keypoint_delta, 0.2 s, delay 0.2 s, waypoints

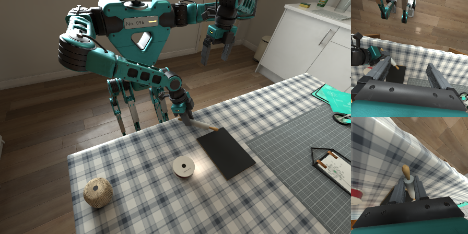R 100 534 482, 42 90 -7, 31 -7 95, 25. L 181 313 621, 0 100 0, 88 0 47, 94. Camera 574, 6 73 68, 100 -8 0

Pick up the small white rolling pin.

R512497479503497510498498457 L500500500
